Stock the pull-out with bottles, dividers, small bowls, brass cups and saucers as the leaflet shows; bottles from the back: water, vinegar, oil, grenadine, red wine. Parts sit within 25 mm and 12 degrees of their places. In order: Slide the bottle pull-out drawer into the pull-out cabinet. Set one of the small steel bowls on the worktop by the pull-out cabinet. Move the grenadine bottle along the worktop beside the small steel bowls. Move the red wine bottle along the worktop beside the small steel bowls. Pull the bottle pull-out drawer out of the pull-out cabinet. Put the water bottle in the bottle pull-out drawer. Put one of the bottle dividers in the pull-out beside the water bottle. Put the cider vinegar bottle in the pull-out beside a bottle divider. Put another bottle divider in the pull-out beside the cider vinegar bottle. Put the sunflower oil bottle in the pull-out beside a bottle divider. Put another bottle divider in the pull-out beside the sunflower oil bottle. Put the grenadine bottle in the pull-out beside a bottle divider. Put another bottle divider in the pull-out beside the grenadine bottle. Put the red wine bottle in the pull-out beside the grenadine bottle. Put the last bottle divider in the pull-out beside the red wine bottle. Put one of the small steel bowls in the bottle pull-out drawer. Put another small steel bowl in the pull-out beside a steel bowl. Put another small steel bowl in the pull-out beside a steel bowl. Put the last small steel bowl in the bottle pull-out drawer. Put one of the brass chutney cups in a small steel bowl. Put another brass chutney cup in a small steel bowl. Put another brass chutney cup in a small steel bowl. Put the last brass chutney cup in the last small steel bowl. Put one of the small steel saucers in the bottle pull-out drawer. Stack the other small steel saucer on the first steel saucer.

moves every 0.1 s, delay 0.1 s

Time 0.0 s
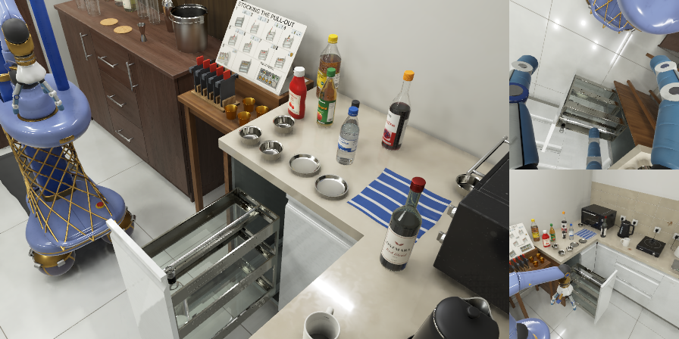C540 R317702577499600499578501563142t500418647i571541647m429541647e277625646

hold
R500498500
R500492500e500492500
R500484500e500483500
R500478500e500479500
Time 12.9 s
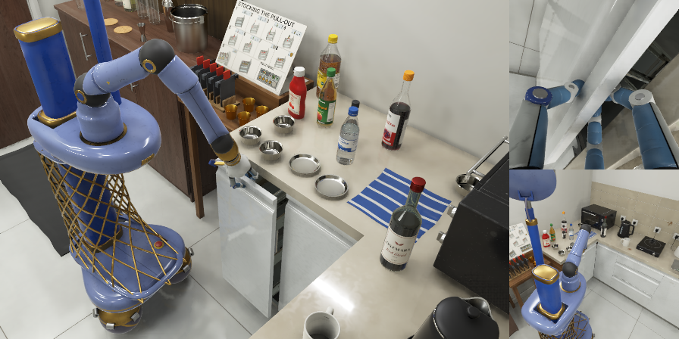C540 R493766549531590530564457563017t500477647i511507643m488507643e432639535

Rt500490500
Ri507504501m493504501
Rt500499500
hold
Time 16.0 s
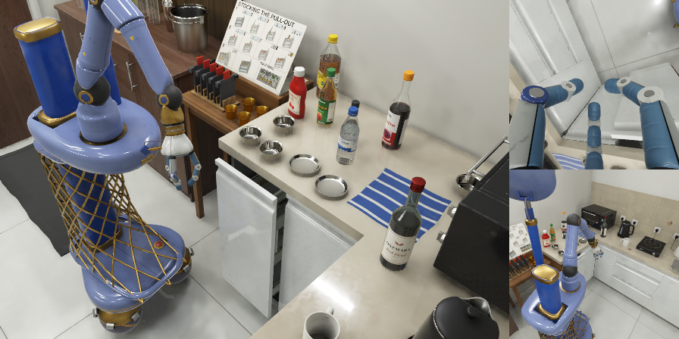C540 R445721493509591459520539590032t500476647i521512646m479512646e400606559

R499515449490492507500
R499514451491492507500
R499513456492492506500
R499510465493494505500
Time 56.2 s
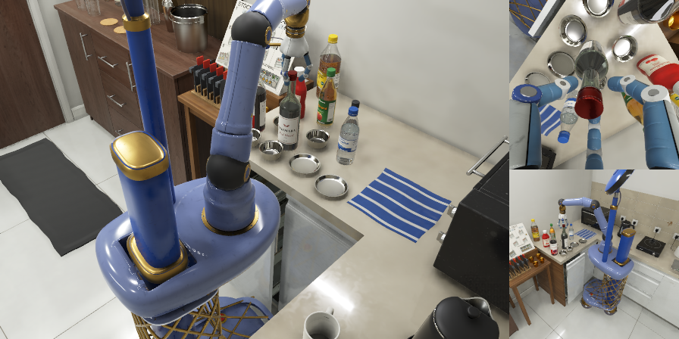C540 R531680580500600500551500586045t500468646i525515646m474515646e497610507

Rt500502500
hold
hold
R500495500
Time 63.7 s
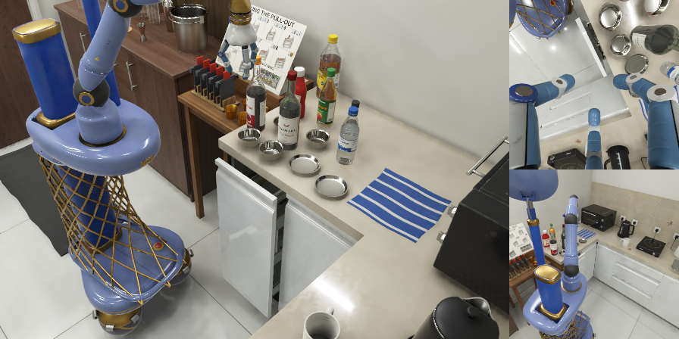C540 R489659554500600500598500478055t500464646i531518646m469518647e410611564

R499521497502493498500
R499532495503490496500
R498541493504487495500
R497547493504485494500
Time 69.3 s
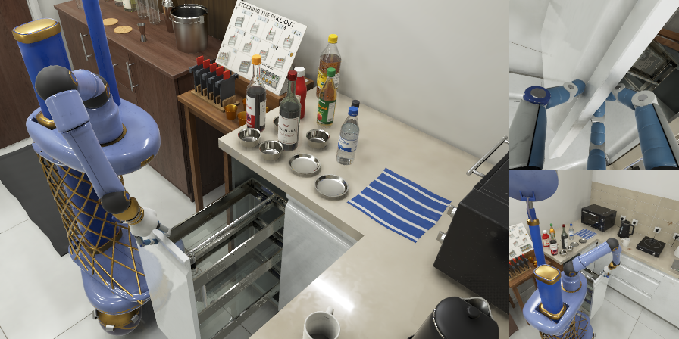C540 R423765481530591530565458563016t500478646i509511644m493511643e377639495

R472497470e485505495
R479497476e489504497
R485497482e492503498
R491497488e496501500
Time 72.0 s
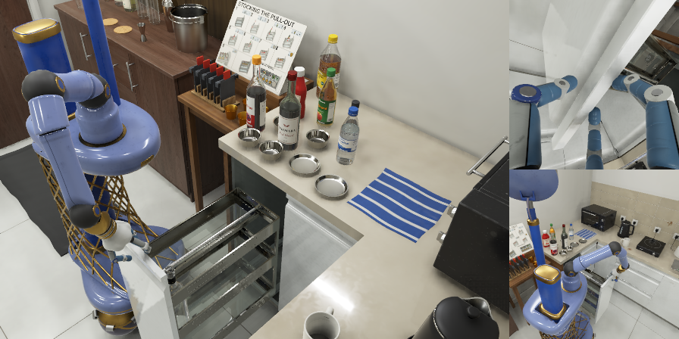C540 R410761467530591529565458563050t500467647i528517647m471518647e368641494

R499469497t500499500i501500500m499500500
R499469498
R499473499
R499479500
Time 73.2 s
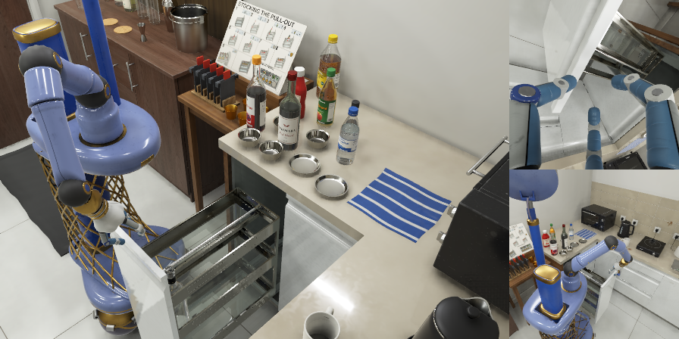C540 R409741467530591530565458563051t500466647i529517647m471517647e368629503

B510540517
B513549521
B515555524
B515559526
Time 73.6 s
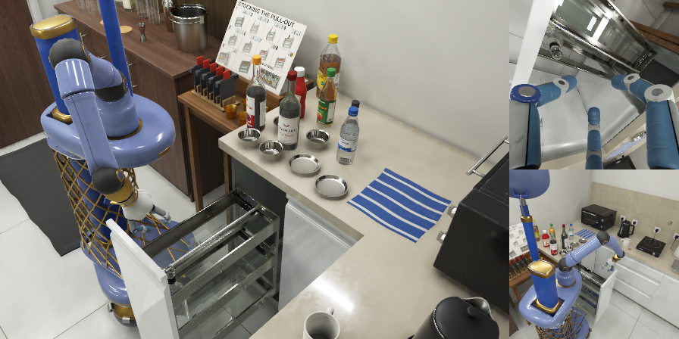C540 R432741483528591531561458567051t500466647i529516647m471517647e392629519

B515560527
B515558526
B514553523
B512546520
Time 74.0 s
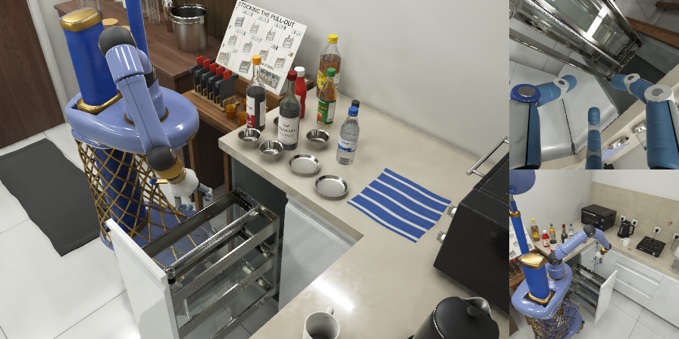C540 R456741504526591533556458571051t500466647i529516647m471517647e411629534

B510537516
B507526511
B504514506
hold
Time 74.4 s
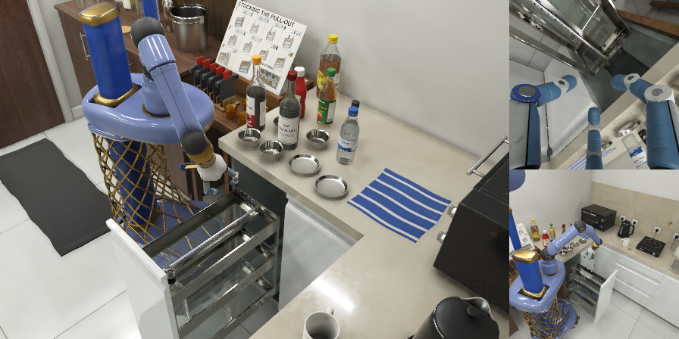C540 R473741520524591534553458574051t500466647i529516647m471517647e426629548

hold
hold
hold
R504497502500501500500
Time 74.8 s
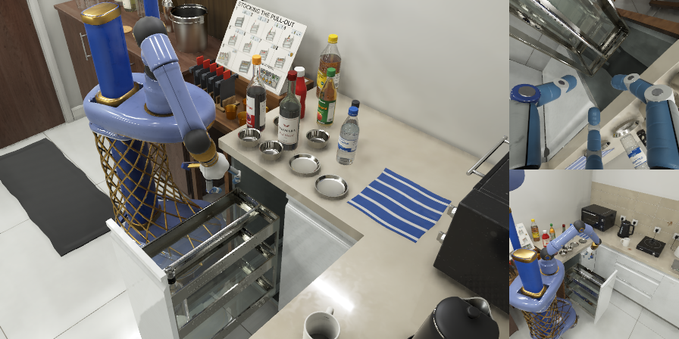C540 R474741521524591535553458574051t500466647i529516647m471517647e427629549

R509494504500503501500
R518489508499505502500
R527484511499507502500
R535480514499509503500
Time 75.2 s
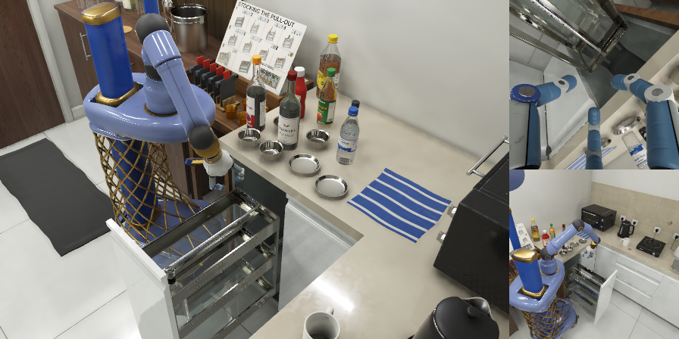C540 R478739522524591533556459572051t500466647i529516647m471517647e429627551

R540477517499511503500
R543475518499512503500
R542475518499512503500
R542475517499511503500
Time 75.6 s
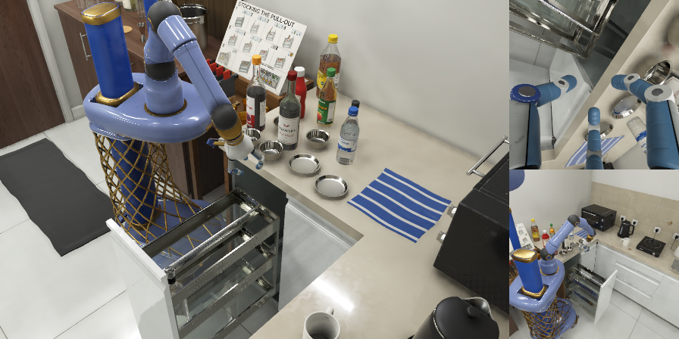C540 R495729529525593527569463562051t500466647i529516647m471517647e437621559

R543475517499511502500
R543475518498512502500
R542476519498512502500
R542475518499512501500
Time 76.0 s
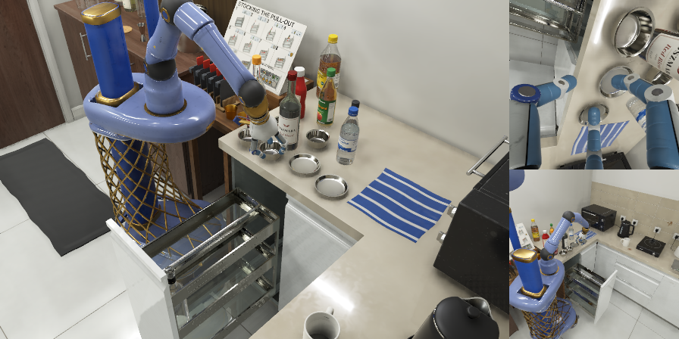C540 R514718536525595521581468550051t500466647i529516647m471517647e446618568

R542475517499512501500
R542476518499512501500
R542476518499512501500
R542475517499512501500
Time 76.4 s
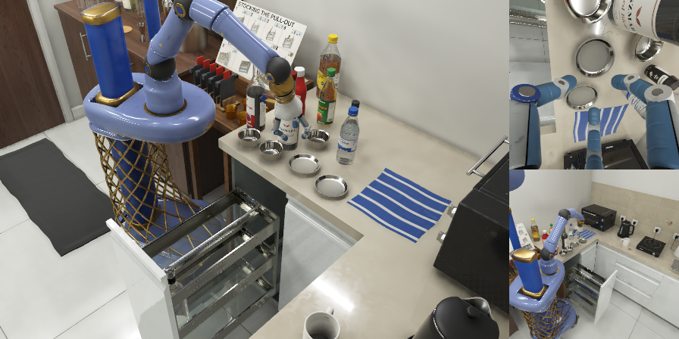C540 R533707543526596514589471534051t500466647i529516647m471517647e454618576

R542475518499512500500
R543476518499512500500
R543476518498512500500
R542477517498512500500
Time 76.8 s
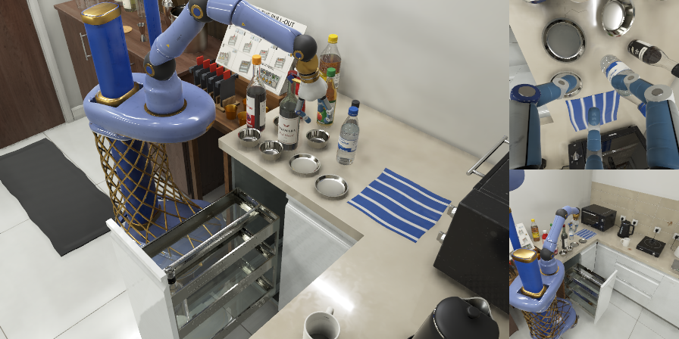C540 R552696551526596508595473518051t500466647i529516647m471517647e464622581

R540478517499512499500
R536483515499510499500
R530490512499508499500
R520497508499506499500
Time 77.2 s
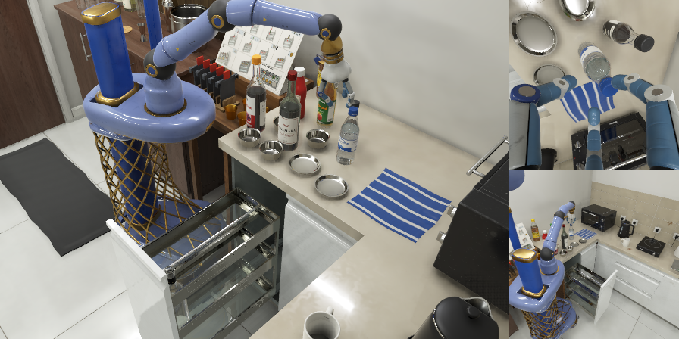C540 R570687558527596501596473501051t500466647i529516647m471517647e477632586

R511502504
R504502501500501499500
R501501500
hold
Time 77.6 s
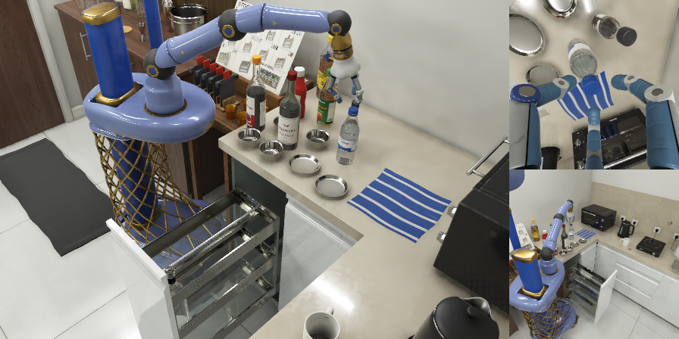C540 R576686560527596499596473496051t500466647i529516647m471517647e483638587

hold
R501504497
R502508495
R504513493
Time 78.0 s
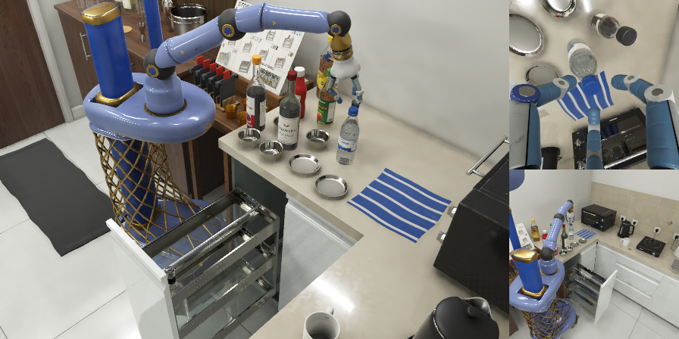C540 R576687560528596499596472496051t500466647i529516647m471517647e483638587

R505517493t500503500i497498500m502499500
R505516496t500508500i492496500m507496500
R504513498t500512500i489494500m510494500
R502507500t500512500i489494500m510494500
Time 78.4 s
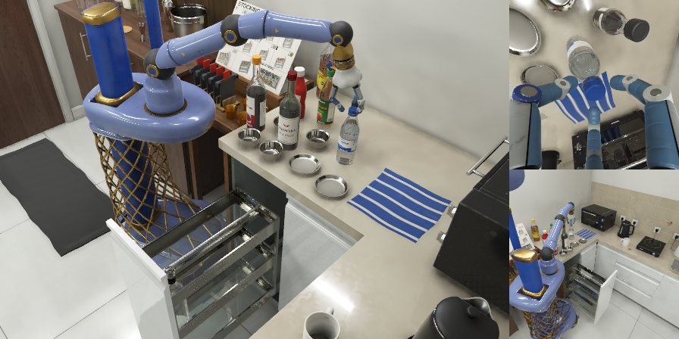C540 R578694557528596499596472496045t500470647i526515647m473516647e485642586

Rt500512500i490494500m511494500
Rt500501499i498499499m501499499
Rt500505497i491494495m509495495
Rt500511494i483490490m517490490
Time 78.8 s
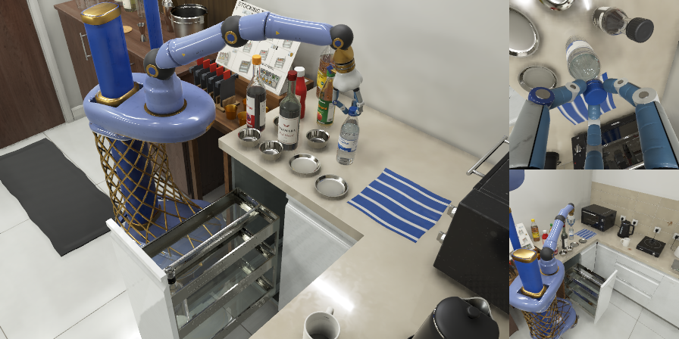C540 R578695557528596499596472496028t500480648i519511648m479512648e485643585

Rt500516492i479488487m522488488
hold
Rt500513494i482491490m518490490
Rt500510496i486493493m515491493
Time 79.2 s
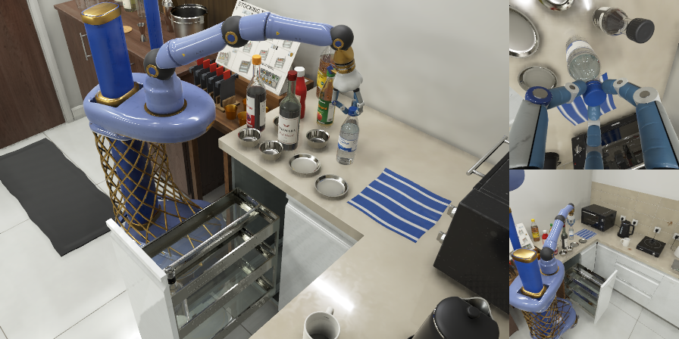C540 R578696557528596499596472496025t500481646i517509646m480511646e485643585

hold
Ri485493493
R500498500
hold
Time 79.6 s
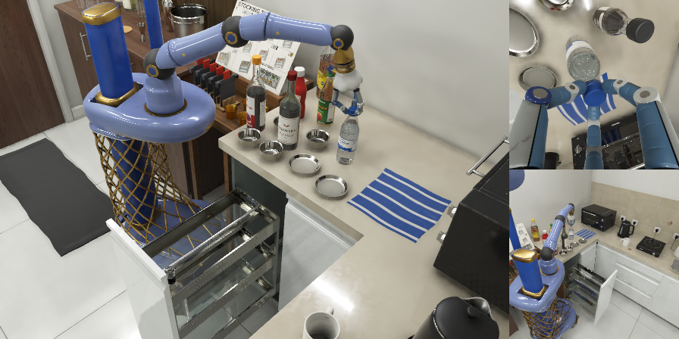C540 R578696557528596499596472496026t500480646i518510647m480511647e485643585

hold
R498497499
R497495499500499500500
R493492497500498500500t500511495i484493492m517491491
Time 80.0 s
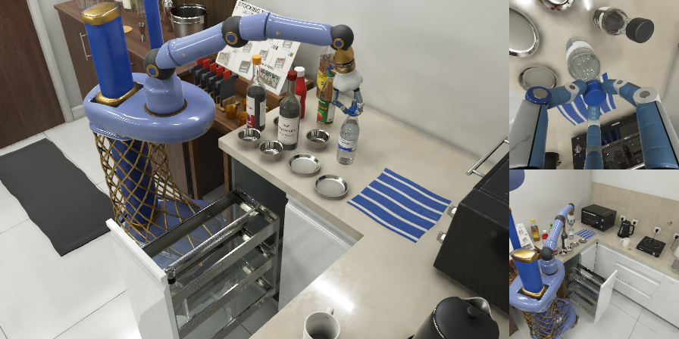C540 R578695557527596499596473496026t500480646i518510647m480511647e485643585

R488490495500496500500t500513494i482492490m519490490
R482488493500494500500t500514493i480491489m521489489
R477485491500492500500t500515493
R470485489500491500500m521489488
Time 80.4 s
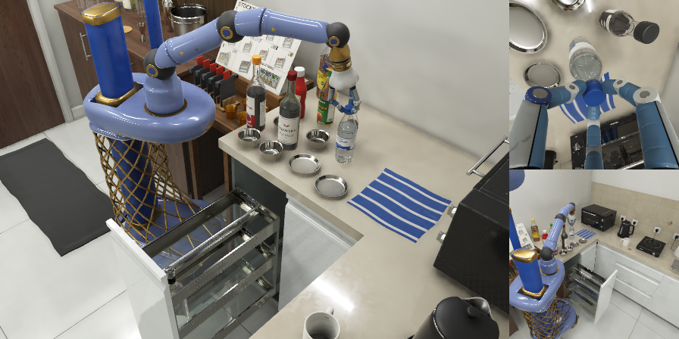C540 R573692555527596500596473502025t500480646i517509646m480511646e481637584

R464486488500489500500i480491489
R458487486500487500500
R453489485500486501500
R451492485500486501500
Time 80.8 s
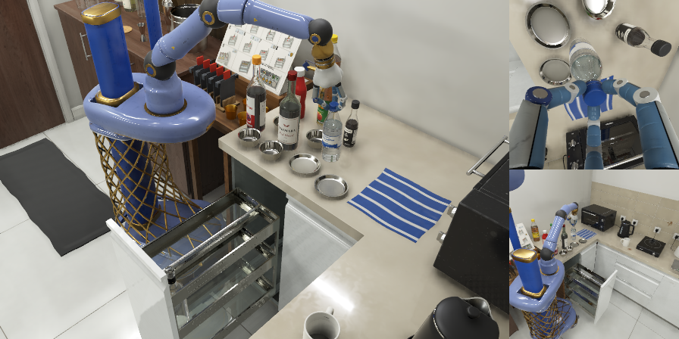C540 R558687550527596505594472518025t500480646i517509646m480511646e468624582

R450494485501486501500
R449495485501485501500
R448497485500485501500
R448499485500485500500
